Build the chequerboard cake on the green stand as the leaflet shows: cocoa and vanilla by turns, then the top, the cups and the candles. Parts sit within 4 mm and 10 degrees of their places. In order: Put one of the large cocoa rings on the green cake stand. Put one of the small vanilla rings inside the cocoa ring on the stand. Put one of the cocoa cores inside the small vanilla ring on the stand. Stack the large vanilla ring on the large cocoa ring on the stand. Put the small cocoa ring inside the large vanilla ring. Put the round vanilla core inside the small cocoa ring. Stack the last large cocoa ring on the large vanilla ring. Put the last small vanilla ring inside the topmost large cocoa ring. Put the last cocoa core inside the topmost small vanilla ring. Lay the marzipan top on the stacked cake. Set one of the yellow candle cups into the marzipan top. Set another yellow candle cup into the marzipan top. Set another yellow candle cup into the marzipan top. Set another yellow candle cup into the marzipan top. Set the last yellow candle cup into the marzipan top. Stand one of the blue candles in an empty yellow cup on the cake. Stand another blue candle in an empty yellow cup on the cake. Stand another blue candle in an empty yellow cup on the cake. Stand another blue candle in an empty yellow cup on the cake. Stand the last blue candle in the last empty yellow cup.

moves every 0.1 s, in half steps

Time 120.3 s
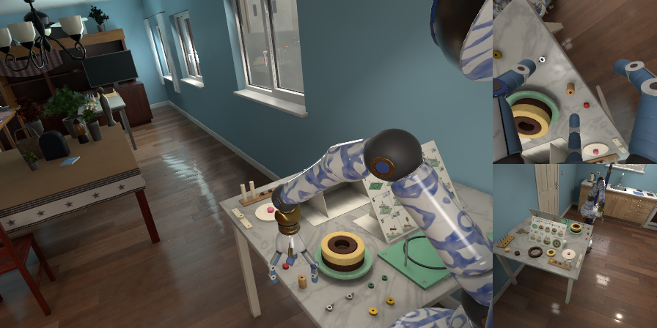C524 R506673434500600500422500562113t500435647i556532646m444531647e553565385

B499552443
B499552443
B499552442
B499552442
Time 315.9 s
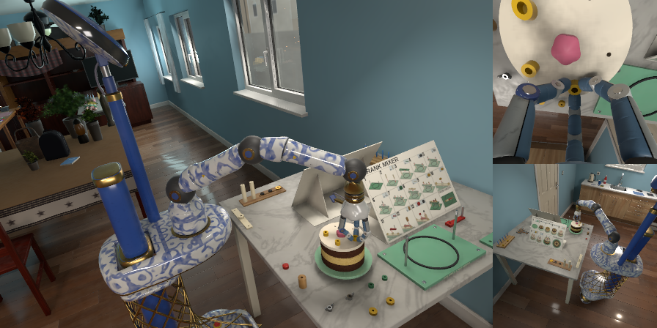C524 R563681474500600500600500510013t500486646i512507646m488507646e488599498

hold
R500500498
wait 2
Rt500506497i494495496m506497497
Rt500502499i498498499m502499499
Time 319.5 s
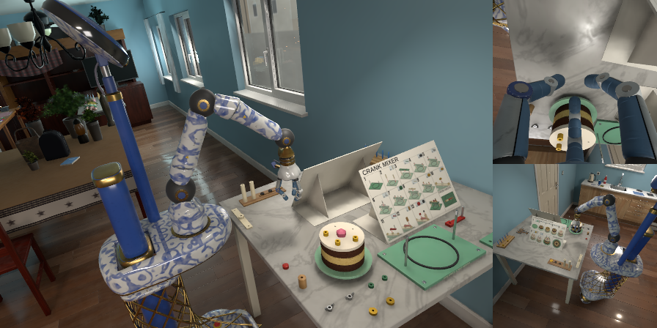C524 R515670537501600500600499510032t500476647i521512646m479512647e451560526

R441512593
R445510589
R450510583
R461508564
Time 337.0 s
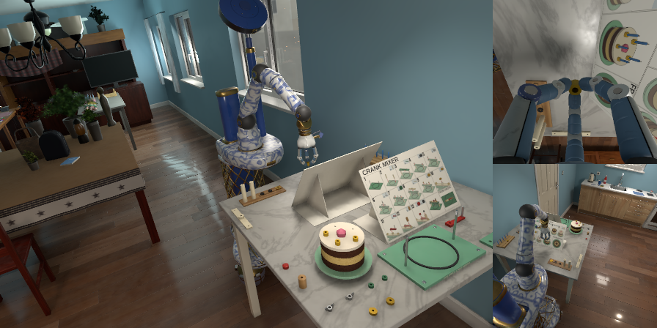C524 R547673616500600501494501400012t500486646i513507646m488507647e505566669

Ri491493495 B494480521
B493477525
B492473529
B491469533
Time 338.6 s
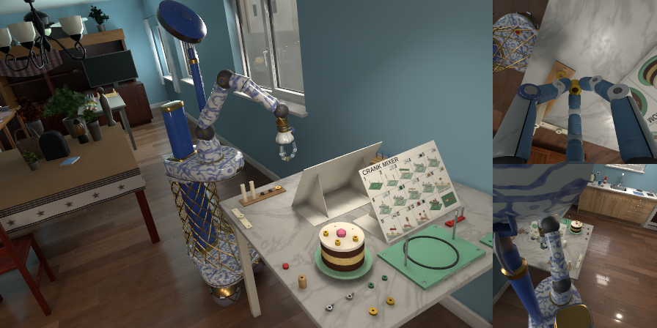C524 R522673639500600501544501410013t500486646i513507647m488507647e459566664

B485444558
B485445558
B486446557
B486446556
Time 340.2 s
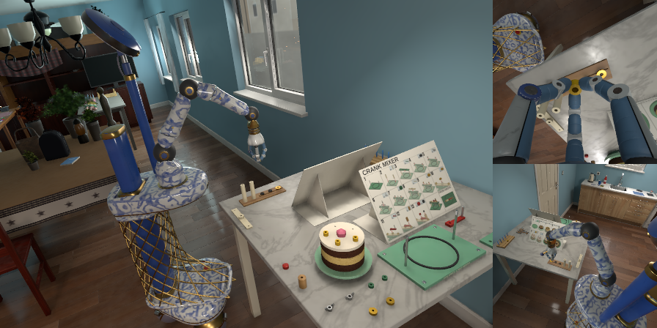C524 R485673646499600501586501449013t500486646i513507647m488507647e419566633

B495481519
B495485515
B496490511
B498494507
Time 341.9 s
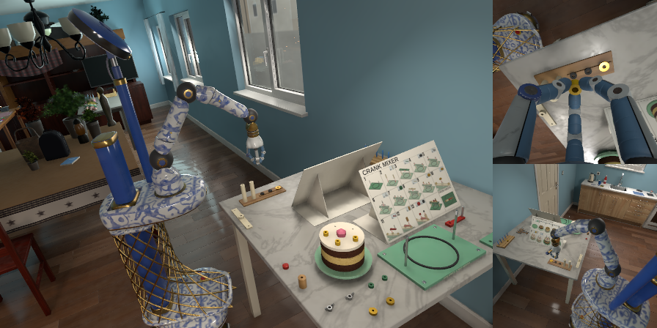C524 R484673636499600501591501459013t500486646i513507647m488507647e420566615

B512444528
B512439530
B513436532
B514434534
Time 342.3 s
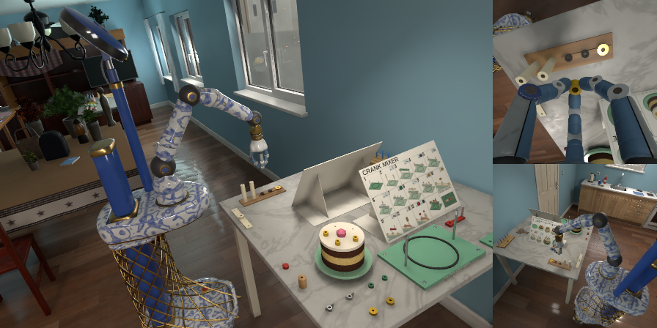C524 R489673622499600501595501467013t500486646i513507647m488507647e427566595

B514433534
B514433533
B513434533
B513436533
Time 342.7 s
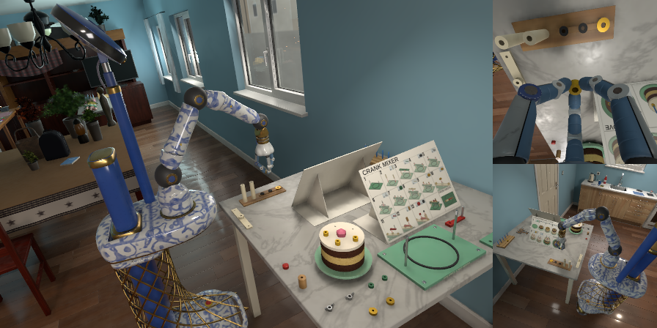C524 R496673607499600500597501477013t500486646i513507647m488507647e437566574

B512441530
B511445528
Rt500510495m511492493 B510449525
B509456521
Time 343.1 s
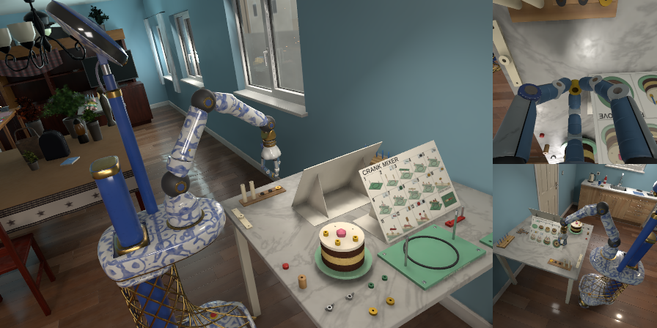C524 R503673595499600501599501486012t500486646i513507647m488506646e447566557

B507463519
B505471515
B504479510
B503487506
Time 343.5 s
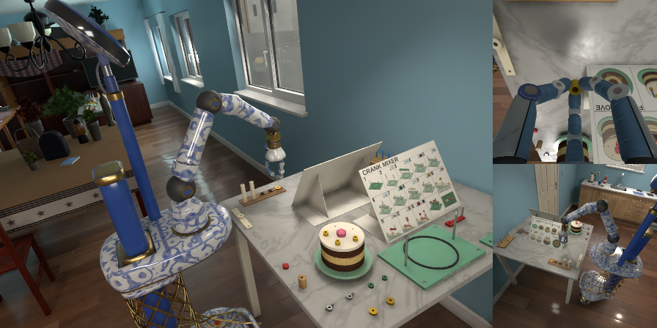C524 R507673589499600501600501490012t500486646i513507647m488506646e453566548

hold
hold
R499498480
R504496454500502500500
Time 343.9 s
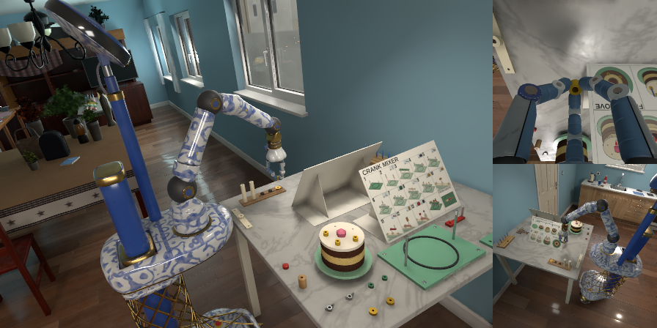C524 R508673587499600500600501491012t500486646i513507647m488506646e453566547

R504492430500504500500i491495496m510492494
R503490414500504500500
R505490402500504500500
R508490395498504500500i490494495
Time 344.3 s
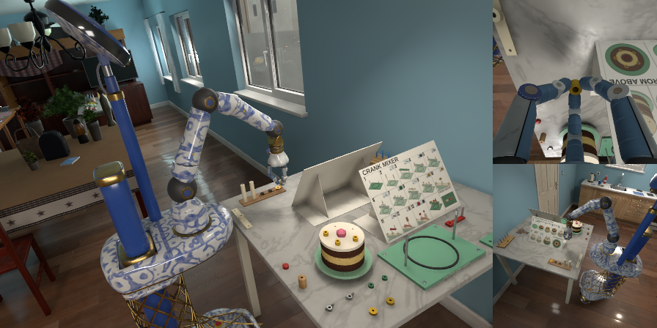C524 R509671569500600501599501488013t500487646i514508647m488506646e450561538

R510488395498504500500
R515490397498504500500
R525492399498504500500
R535492402498504500500
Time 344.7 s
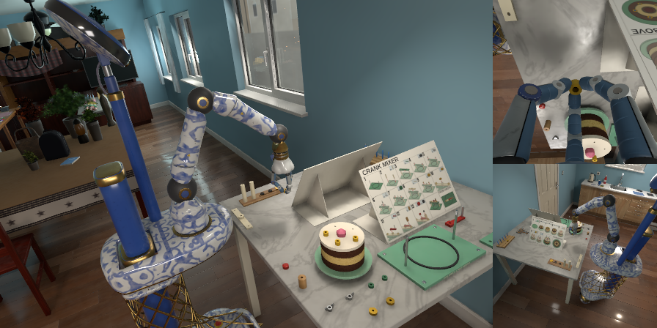C524 R513669546500600501599500485012t500487646i514507647m488506646e449559530

R547494409500506500500
R560496415
R572498422498504500500
R576500430498504500500
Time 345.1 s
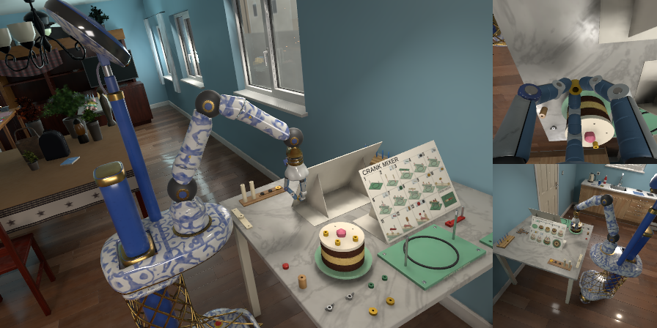C524 R526668528499600501598501482012t500487646i514507647m488506646e457563526

R578502430498504498500
R574502428498506498500
R574502426
R572504426500504498500
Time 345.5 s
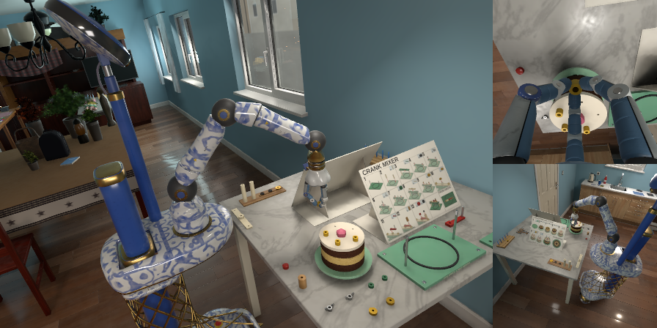C524 R543669513499600500598501478012t500487646i514507647m488506646e470572521

R572506424500504498500
R570508424500504496500
R564512428500504496500
R557518437500504498500
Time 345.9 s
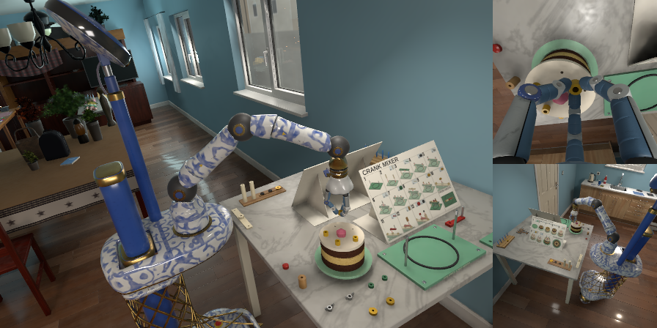C524 R558670496499600501597501475012t500487646i514507647m488506646e482585513

R542524456
R525526475498502498500
R509516489
hold
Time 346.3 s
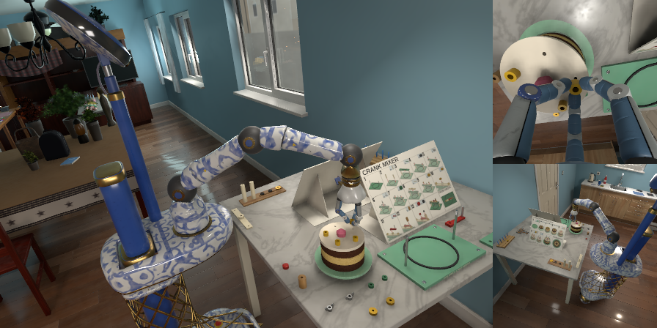C524 R565675490499600500596501474012t500487646i514507647m488506646e488594509

hold
R500500502500500498500
hold
R500498500i489493494m510493494
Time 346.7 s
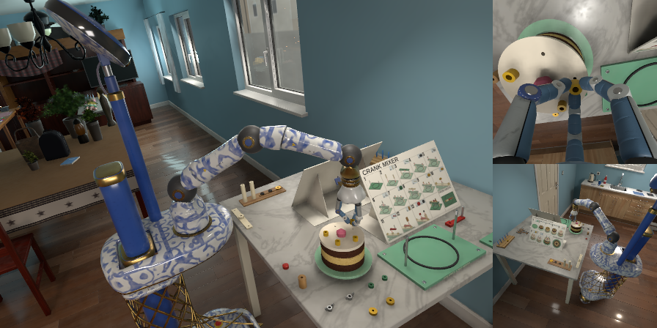C524 R565675490500600500596500474012t500487646i514507647m488506646e488594509

hold
R500502498
R500506496
R500508498
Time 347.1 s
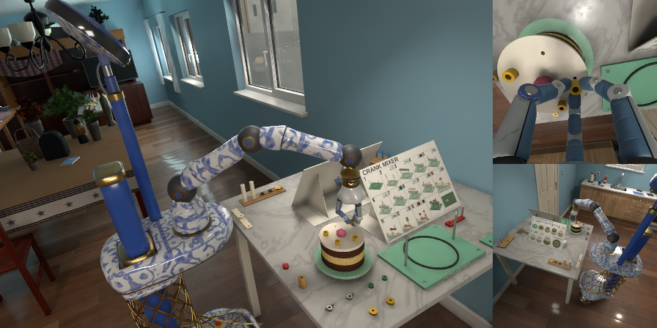C524 R565676489500600500596500474012t500487646i513507647m488507646e488594508

R500508500
R500508500
R500510500
R500510500
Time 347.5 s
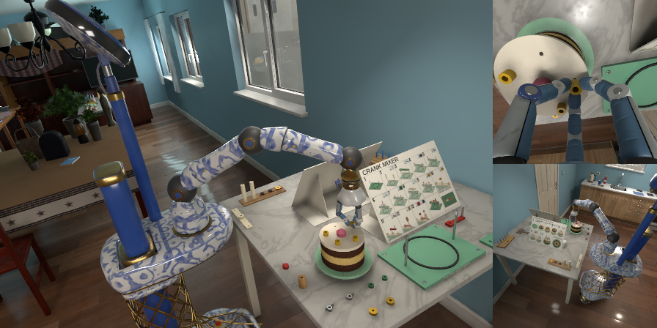C524 R565678489500600500596500474012t500487646i513507647m488507646e488595508

R500508500
R500508500
R500508500
R500508500
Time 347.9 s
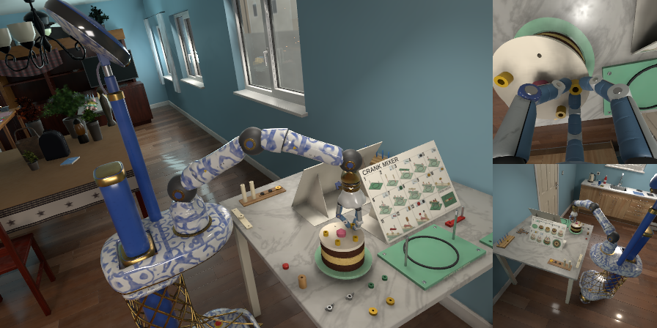C524 R565680489500600500596500474012t500487646i513507647m488507646e489595508

R500508500
R502506498
hold
hold
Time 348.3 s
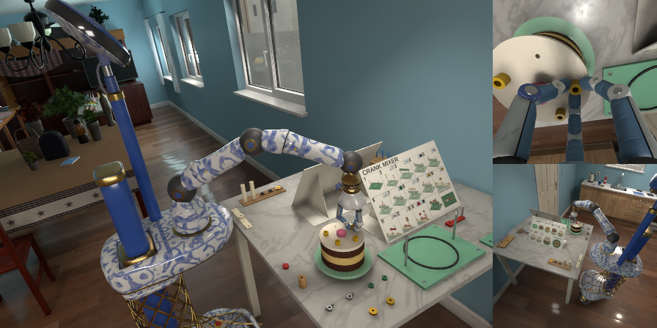C524 R565681489500600500596500474012t500486646i513507647m488507646e489596508

hold
hold
Rt500505498i494497497m505497497
R500498500t500499500i499500500m501500500
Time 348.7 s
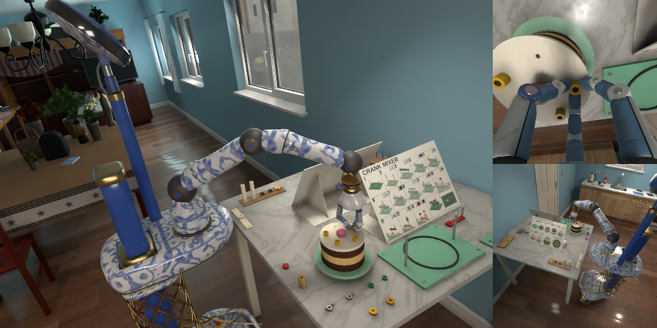C524 R565681489500600500596500474013t500486646i513507647m488507646e489596508

Ri501500500m499500500
Rt500498500i502501500m499500500
Rt500498500i502501500m498501500
Rt500498500i502501500m498501500
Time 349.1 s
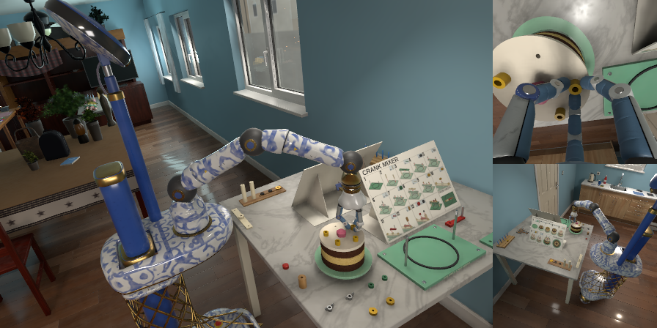C524 R565681489500600500596500474017t500484647i515508647m486508647e489596508

Rt500493500i506504500m493504500
Rt500493500
hold
hold
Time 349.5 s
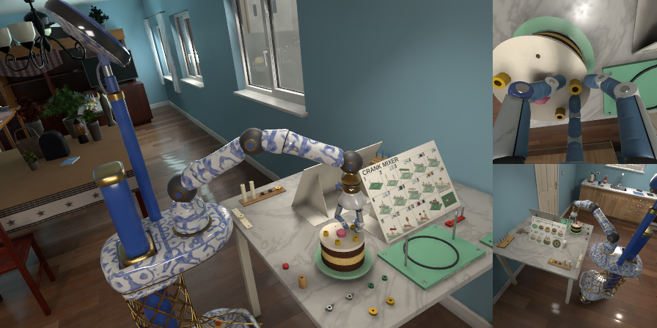C524 R565681489500600500596500474031t500477647i521512647m480511647e489596508

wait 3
R500498500
hold
R500498500
R500488500
R500472500
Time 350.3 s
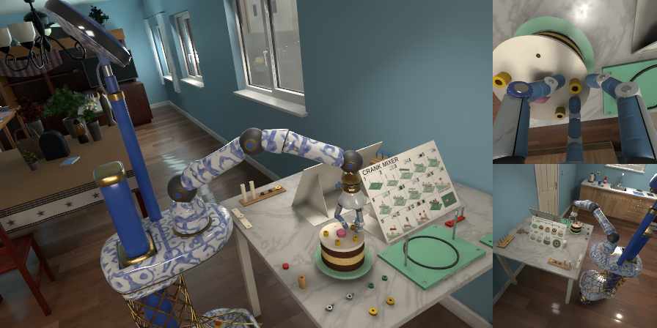C524 R565680489501600500596499474032t500476647i521512647m480512647e489596508

R492454506
R479442517
R458446534500498502500
R437468553
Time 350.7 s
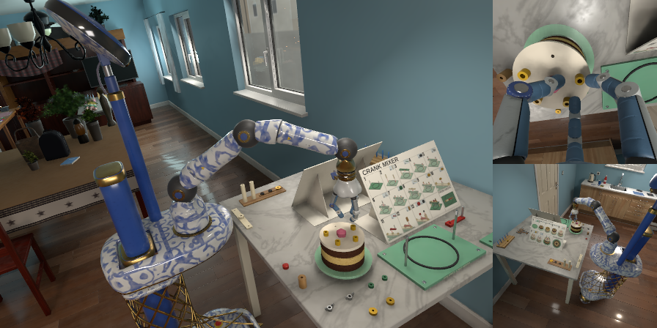C524 R560669493501600500597499474032t500476647i521512647m480512647e483586511

R426490568500498500500
R422506572500498500500
R420512572500496502500
R420510572
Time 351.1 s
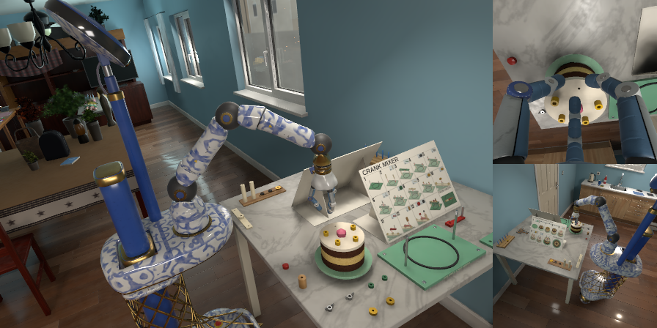C524 R543669508501600500597499476032t500476647i521512647m480512647e470571519

R422506574
R422502576502498502500
R424498578
R426494578500496504500
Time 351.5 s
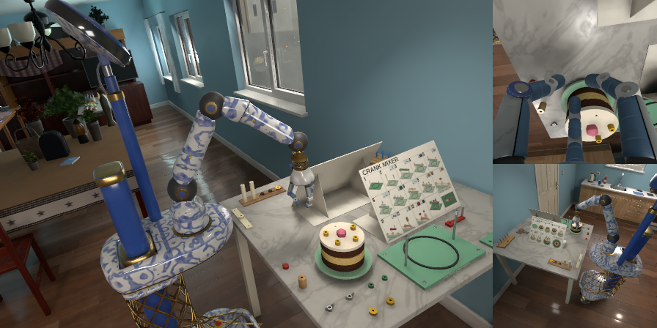C524 R526670524501600500597499477032t500476647i521512647m480512647e457563525

R432492584
R439494589500498502500
R447498593
R455502599502498502500
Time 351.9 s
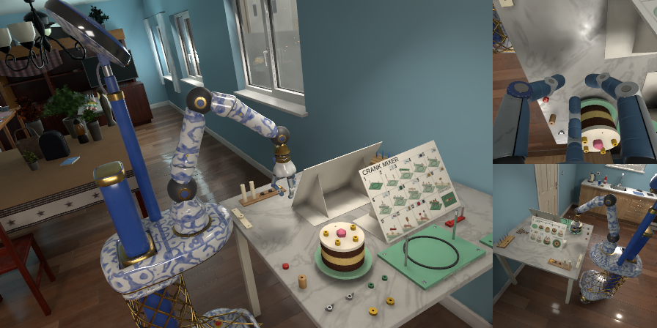C524 R512669542501600499598499479032t500476647i521512647m480512647e447558529

R465506602502496502500
R473510604
R479512601500498502500
R481512597502496500500
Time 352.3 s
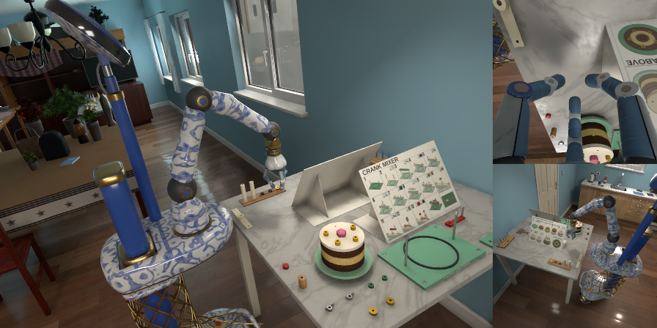C524 R505671564500600499598500481032t500476647i521512647m480512647e446559536

R484510581
R489506559
R492504536
R497502516
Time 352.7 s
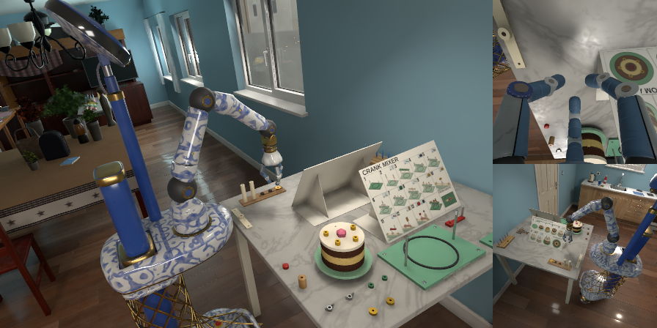C524 R502672578500600500598500483032t500476647i521512647m480512647e447561542

hold
hold
hold
hold
B499502498
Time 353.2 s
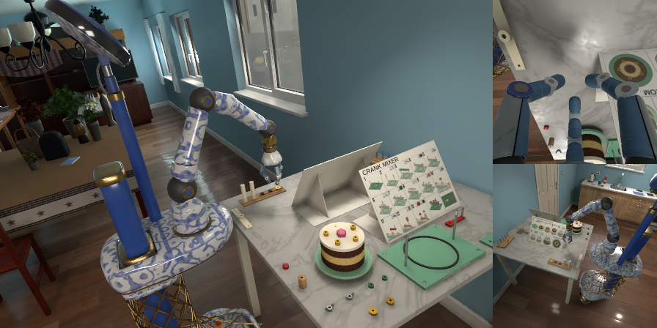C524 R502672578500600500598500483032t500476647i521512647m480512647e448561542

B498504494
B497507491
B496510489
B495513486
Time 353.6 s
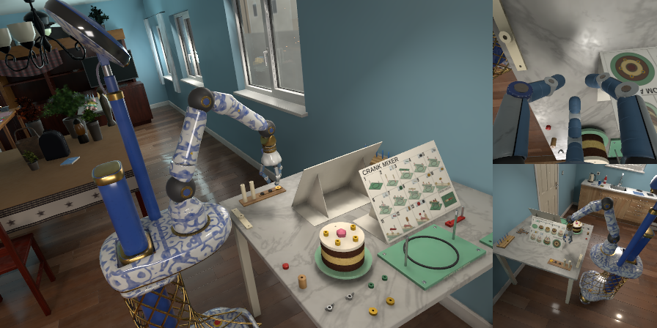C524 R501673578500600501598500480032t500476647i521512647m480512647e446561543

B494515483
B493518480
B493520478
B492522475
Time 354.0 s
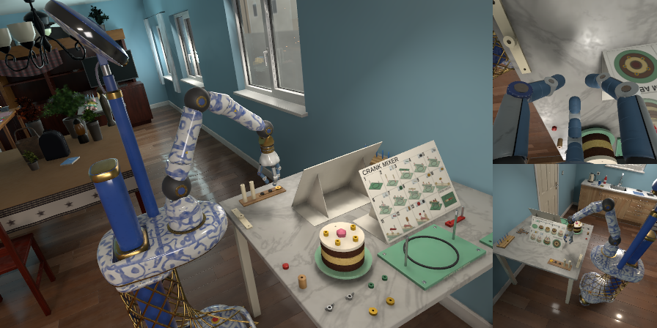C524 R499672578500600500597500475032t500476647i521512647m480512647e442561546

B491524472
B490527470
B489529468
B488531465
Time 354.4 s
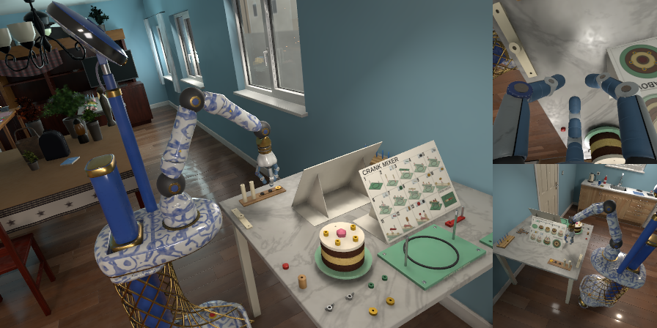C524 R496673577500600500594500466032t500476647i521512647m480512647e436561551

B487533463
B487535461
B487537459
B486538458
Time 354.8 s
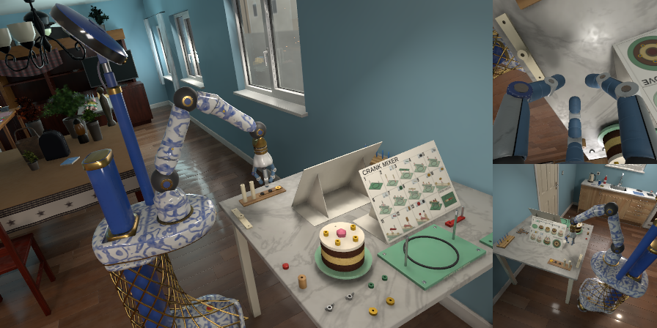C524 R492672577500600500589500455032t500476647i521512647m480512647e429561558

B486539456
B486540455
B485542453
B484544451
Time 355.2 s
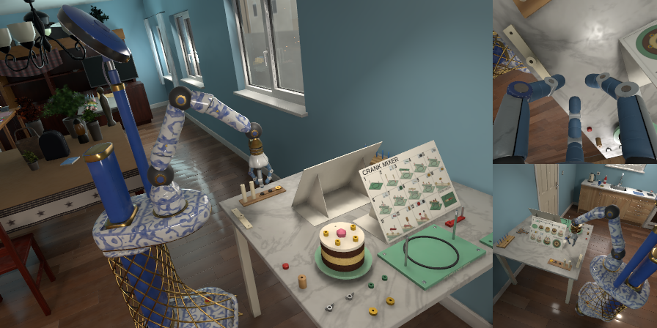C524 R487673578500600500582500443032t500476647i521512647m480512647e422561567

B484544451
B484545450
B484546449
B483546449
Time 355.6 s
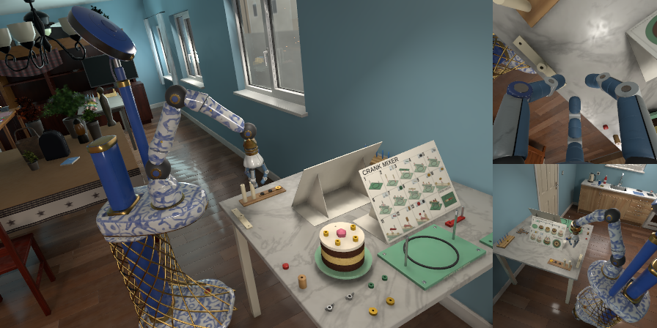C524 R482672579501600500573500431032t500476647i521512647m480512647e416561579

B483546449
B483547448
B484546448
B484546448
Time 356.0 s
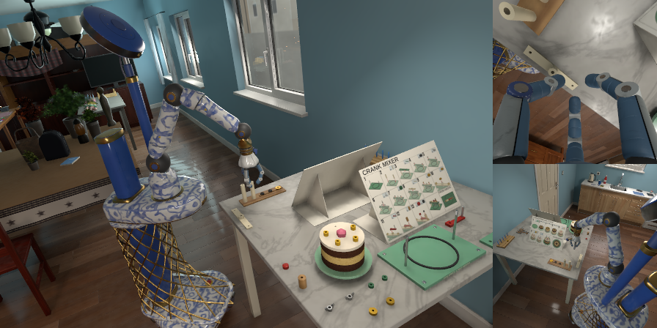C524 R476672582501600500561500421032t500476647i521512647m480512647e411561591

B484546449
B484546449
B484546449
B484545450
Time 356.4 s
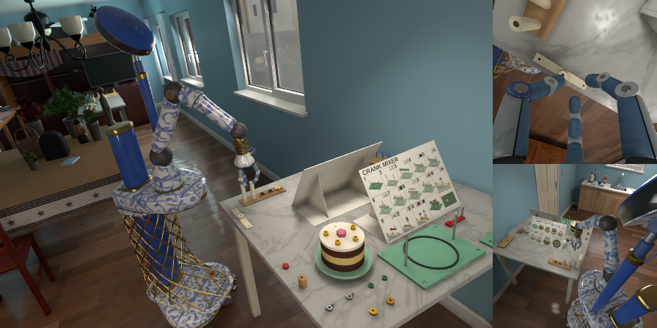C524 R472672584501600500548500412032t500476647i521512647m480512647e409561605

B484543452
B484542453
B485542453
B486540455
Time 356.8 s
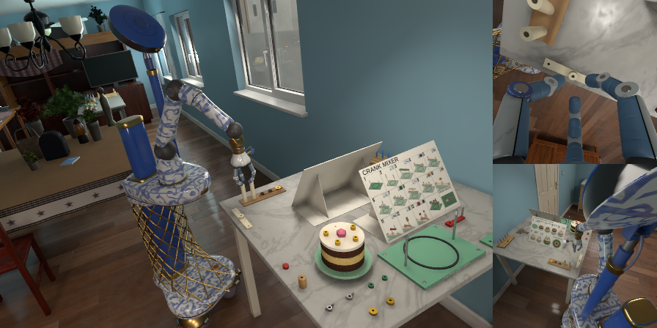C524 R467672588501600500535500406032t500476647i521512647m480512647e409561617

B486539457
B486538458
B486536460
B487534462
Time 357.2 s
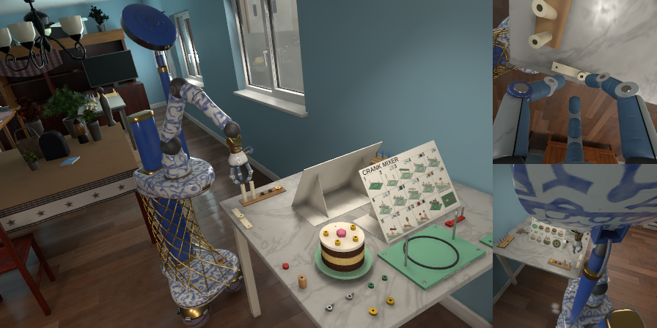C524 R465672592501600500522500403032t500476647i521512647m480512647e410561628

B488532464
B489530466
B490528468
B490526471
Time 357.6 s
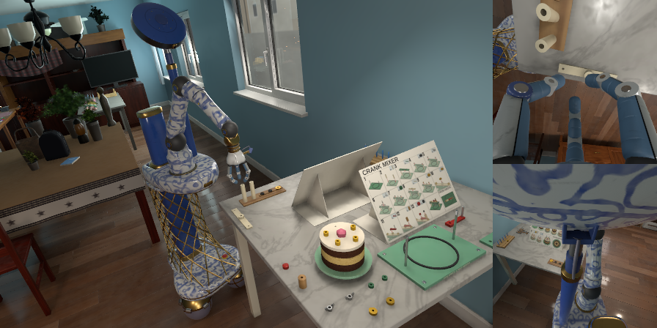C524 R462672595501600500512500401032t500476647i521512647m480512647e412561636

B491523474
B492522476
B493520478
B494516481
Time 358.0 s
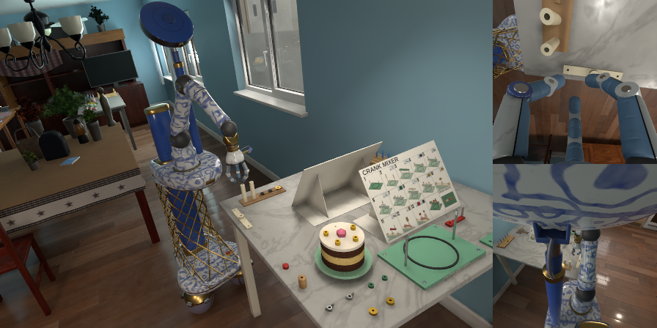C524 R461672597501600500504500400032t500476647i521512647m480512647e414561642

B494514484
B495512487
B496509490
B498506493
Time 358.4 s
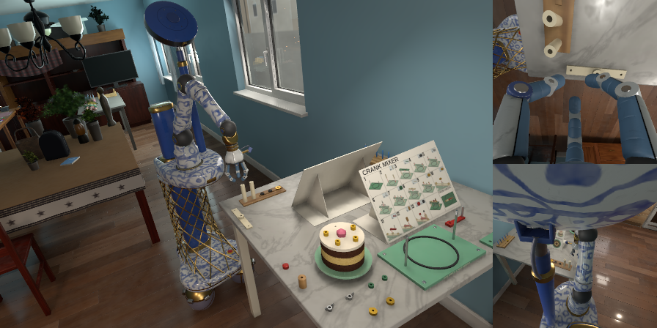C524 R461672599500600500500500400032t500476647i521512647m480512647e415561646

B499504495
hold
hold
hold
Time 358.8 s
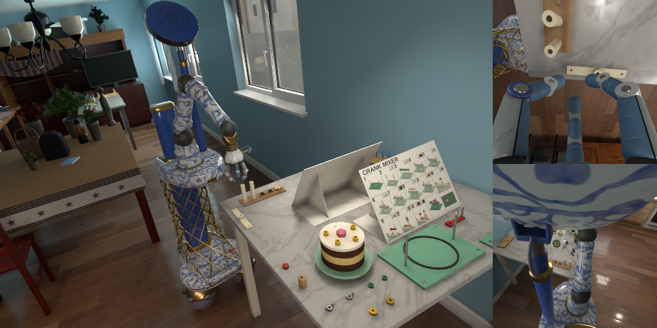C524 R460672599501600500499500400032t500476647i521512647m480512647e415561646

hold
hold
B501502499
B502508498
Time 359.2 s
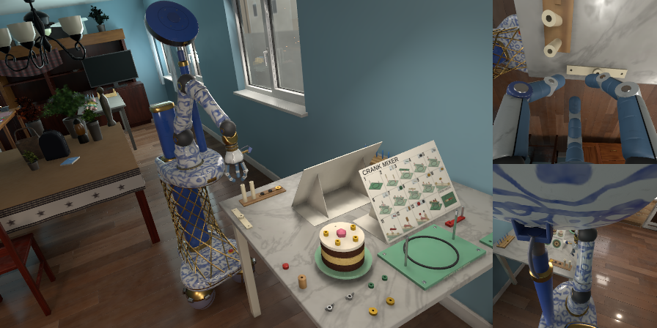C524 R461672598501600500499500400032t500476647i521512647m480512647e416561646

B505516497
B507523495
B509530493
B512538492
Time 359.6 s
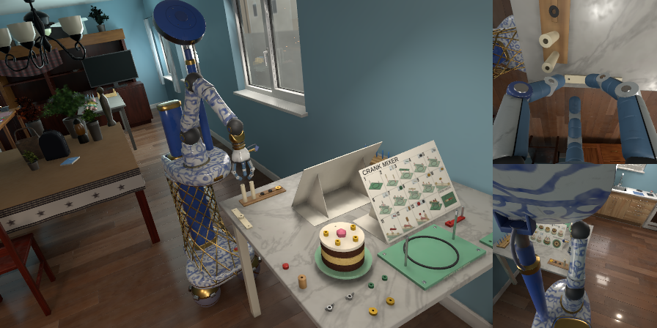C524 R470672601501600500498500400032t500476647i521512647m480512647e424561649

B514544490
B515550489
B516554488
B518558487
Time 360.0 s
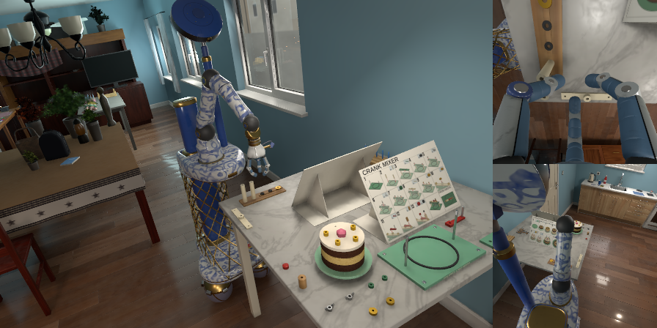C524 R490672605501600500494500400032t500476647i521512647m480512647e444561654

B519561487
B520562486
B520563486
B520563486
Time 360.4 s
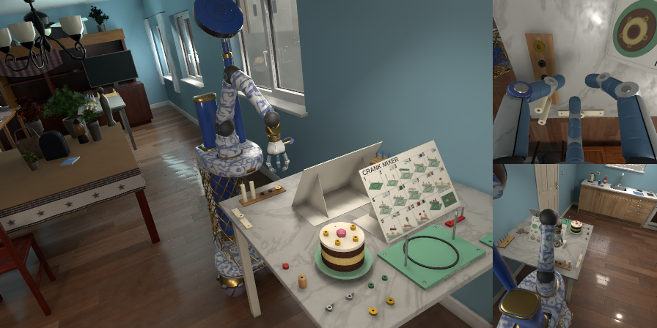C524 R514673609500600500490500401032t500476647i521512647m480512647e470561660

B519562486
B518559487
B517556488
B517552488
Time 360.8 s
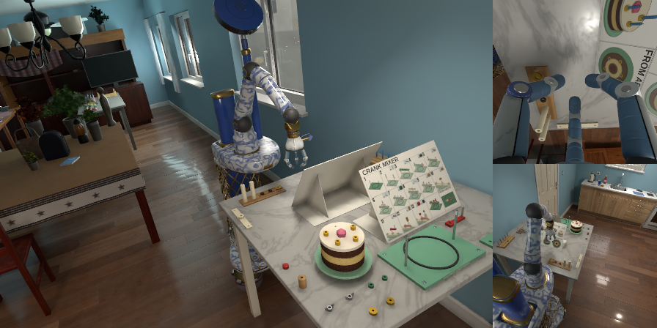C524 R536672611500600500486500401032t500476647i521512647m480512647e495561664

B515547490
B513541491
B510534492
B508527494
